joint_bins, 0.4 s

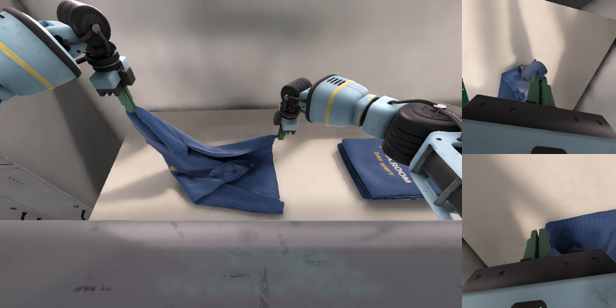R joints 88 22 -98 57 -94 72 127, 593 -201 908, 7 0 -100, -100 0 -7, 4. L joints 96 43 -77 81 -94 100 -52, 530 299 1099, 1 -1 -100, 100 1 1, 3. Torso joints 514. Base. Head 0 52. Camera 92 0 1432, 62 0 -79, 0 -100 0

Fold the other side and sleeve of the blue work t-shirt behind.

148 149 133 160 131 145 137 4 136 126 131 126 129 134 129 6 128 128 128 128 128 128
